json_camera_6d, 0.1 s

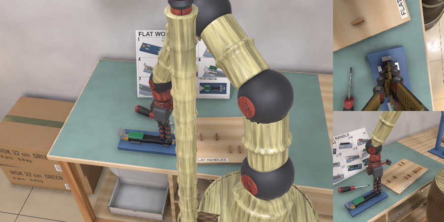R 0 96 1363, 6 72 70, -36 67 -66, 0. Camera 1080, -6 -71 -70
{"arm": {"position": [0.000, 0.096, 1.363], "rotation": [0.933, 0.207, -0.295, -0.355, 0.667, -0.655], "gripper": 0.000}}

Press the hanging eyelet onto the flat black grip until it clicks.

{"arm": {"position": [0.000, 0.081, 1.345], "rotation": [0.933, 0.209, -0.293, -0.355, 0.667, -0.655], "gripper": 0.034}}
